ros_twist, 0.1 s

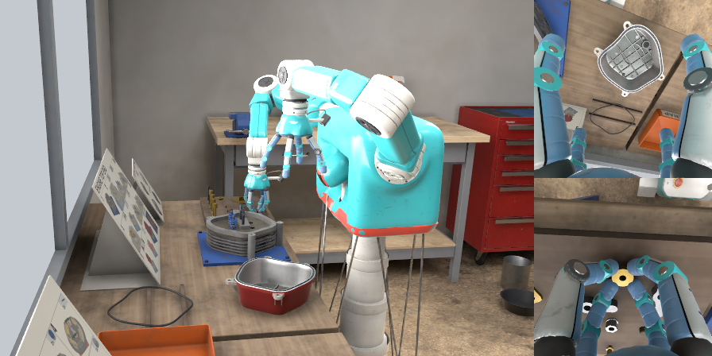R 293 -300 853, -1 0 -100, 66 75 -1, 18, tips 0 -15 123, 15 0 124, 0 16 124, -16 0 124. L 299 240 1140, -1 1 -100, -90 43 1, 126, tips 0 73 123, 73 0 123, 0 -73 123, -73 0 123. Base. Camera 600 1528 1469, -18 -95 -26, -98 17 3

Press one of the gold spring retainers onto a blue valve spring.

right_twist: {linear: {x: 0.000, y: 0.000, z: 0.000}, angular: {x: 0.00, y: 0.00, z: 0.00}}
right_gripper: {position: 0.000}
right_thumb: {thumb_x: 0.000, thumb_y: 0.040, thumb_z: -0.028}
right_index: {index_x: -0.056, index_y: 0.000, index_z: -0.034}
right_middle: {middle_x: 0.000, middle_y: -0.054, middle_z: -0.044}
right_ring: {ring_x: 0.063, ring_y: 0.000, ring_z: -0.034}
left_twist: {linear: {x: 0.000, y: 0.000, z: 0.000}, angular: {x: 0.00, y: 0.00, z: 0.00}}
left_gripper: {position: 0.126}
left_thumb: {thumb_x: 0.000, thumb_y: 0.000, thumb_z: 0.000}
left_index: {index_x: 0.000, index_y: 0.000, index_z: 0.000}
left_middle: {middle_x: 0.000, middle_y: 0.000, middle_z: 0.000}
left_ring: {ring_x: 0.000, ring_y: 0.000, ring_z: 0.000}
cmd_vel: {linear: {x: 0.000, y: 0.000}, angular: {z: 0.00}}
